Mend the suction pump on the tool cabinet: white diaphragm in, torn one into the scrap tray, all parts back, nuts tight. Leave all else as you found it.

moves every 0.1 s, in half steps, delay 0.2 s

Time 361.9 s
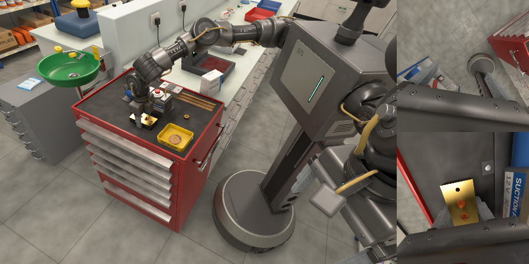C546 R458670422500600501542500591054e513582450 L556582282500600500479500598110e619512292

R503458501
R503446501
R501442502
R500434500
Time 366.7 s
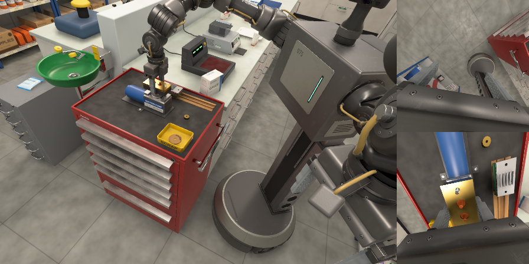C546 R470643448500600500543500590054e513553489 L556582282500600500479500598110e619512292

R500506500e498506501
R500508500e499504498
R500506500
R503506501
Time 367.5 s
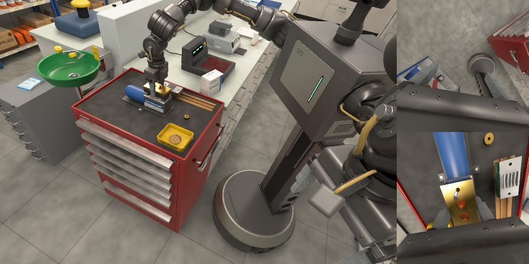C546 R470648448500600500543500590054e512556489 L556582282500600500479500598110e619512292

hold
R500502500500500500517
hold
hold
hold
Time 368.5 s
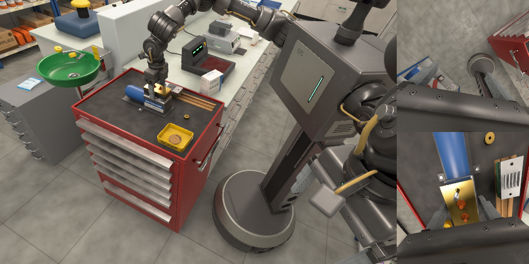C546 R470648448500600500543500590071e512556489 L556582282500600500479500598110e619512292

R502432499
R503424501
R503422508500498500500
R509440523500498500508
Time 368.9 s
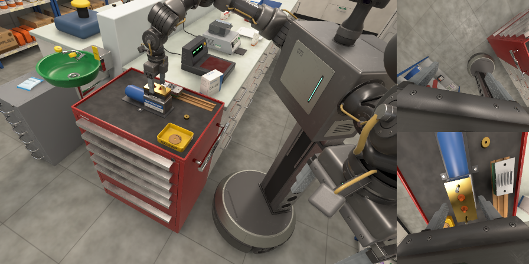C546 R470637448499600500543500590071e515549489 L556582282500600500479500598110e619512292

R519474548
R527508571
R532530588e517506588
R534546591499498498500e518514590
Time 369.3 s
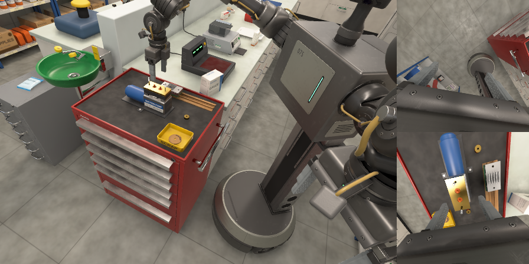C546 R473628455499600500542500591079e518544499 L556582282500600500479500598110e619512292

R534558588
R530570574
R523576557e504554558
R516574540e498558543
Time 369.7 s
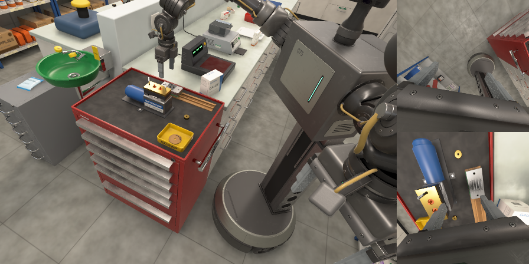C546 R480638473500600500541500591079e521549516 L556582282500600500479500598110e619512292

R509560523e494550523
R504548509500498500500e494534509
R502540503
R501526502
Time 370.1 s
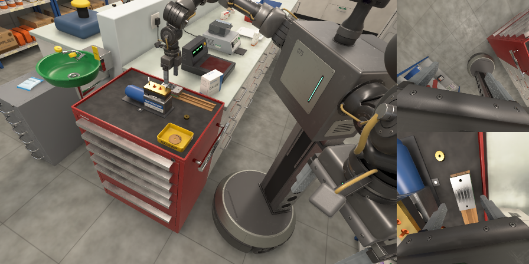C546 R483652481500600500541500591079e521559522 L556582282500600500479500598110e619512292

R500512500
hold
hold
hold
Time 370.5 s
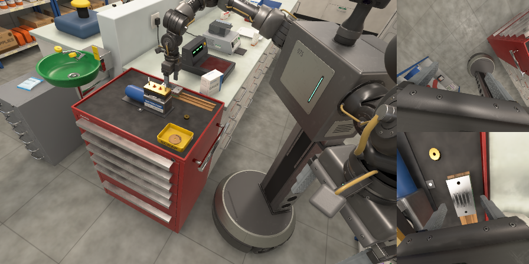C546 R483657481500600500540500591079e520561522 L556582282500600500479500598110e619512292

R500512500
R500526500
R500536500
R498536501
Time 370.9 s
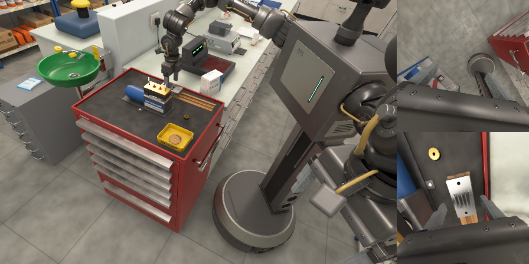C546 R483659481500600500541500591079e520563522 L556582282500600500479500598110e619512292

R498532501e495530503
R500526500e496532505
R502522499
R500520500
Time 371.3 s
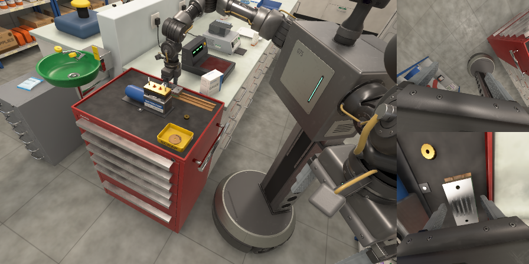C546 R483666481500600500540500591079e518569522 L556582282500600500479500598110e619512292

R500510500
hold
hold
R500500500501502502460
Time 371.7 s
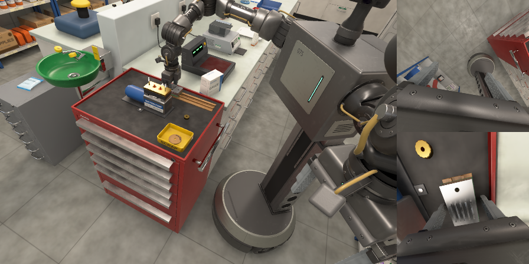C546 R483669481500600500540500591079e518571522 L556582282500600500479500598110e619512292

R500500500501502502460
R500500500500500500460
R500500500499500498460
R500500500500500500490
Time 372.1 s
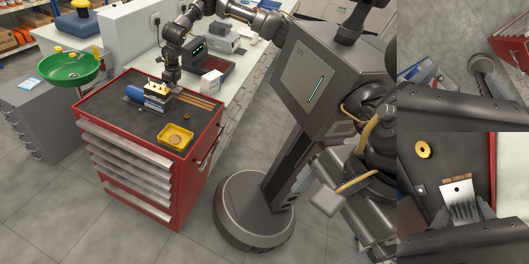C546 R483669481499600500541500591058e518571522 L556582282500600500479500598110e619512292

R500500500500500500490
R500500500500500500490
hold
hold
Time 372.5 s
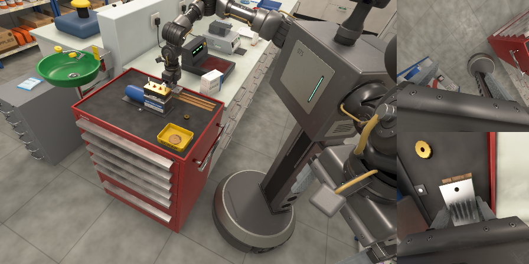C546 R483669481499600500541500591058e518571522 L556582282500600500479500598110e619512292

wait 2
R500490500
R500478500
R499464498
R501456497
R501446494
R498438490
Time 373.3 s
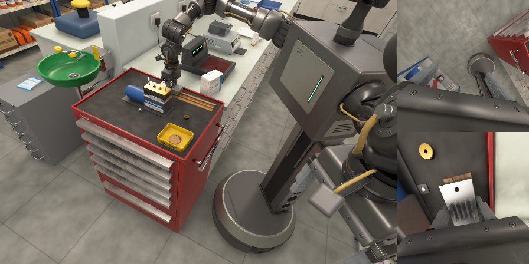C546 R482665481499600500541500591058e519569522 L556582282500600500479500598110e619512292

R493428483
R489422474500502500500
R487418460e497448461
R482416447500502500500e496438445
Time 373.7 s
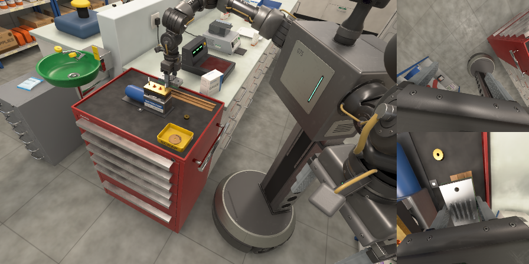C546 R482653479499600500541500591058e520562522 L556582282500600500479500598110e619512292

R475422432e494436424
R471428420500502500500e490448412
R469440417500502500500e488464409
R470456421500502500500e487478411
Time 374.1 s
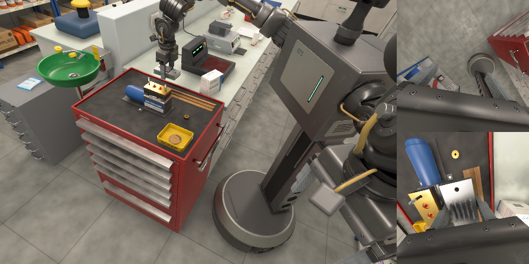C546 R477635466500600500543500590058e518548507 L556582282500600500479500598110e619512292

R474480435500502500500
R482500449
R491516472
R496522488
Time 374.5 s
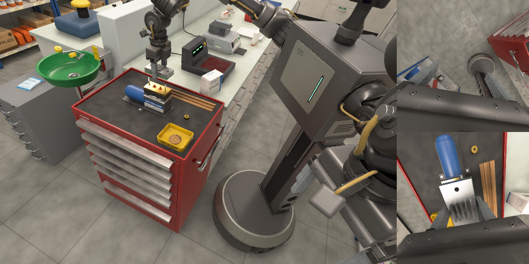C546 R471628451500600500544500590058e516546491 L556582282500600500479500598110e619512292

R498516497
hold
hold
hold
